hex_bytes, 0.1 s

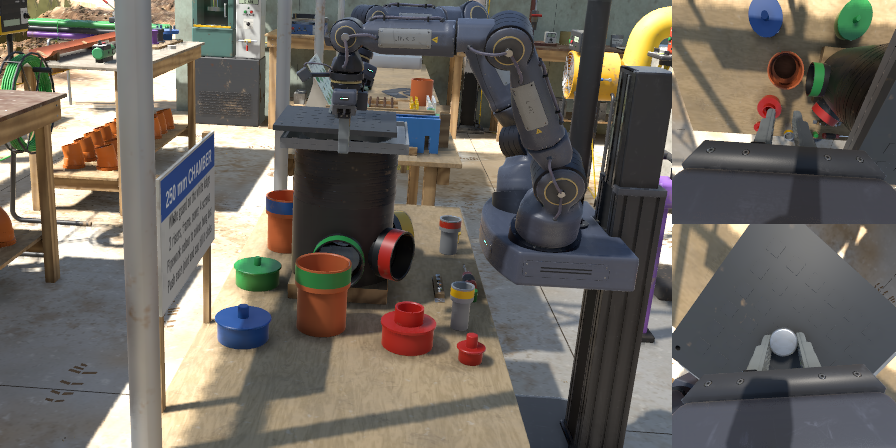R 23 315 1881, -26 94 -22, -66 -1 75, 35. L 31 344 1628, 1 100 1, 7 -1 100, 25. Base. Camera 1420, 1 30 95, 100 -4 0

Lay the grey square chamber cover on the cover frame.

800800800800800800C5F800800800800800800C6C800800800
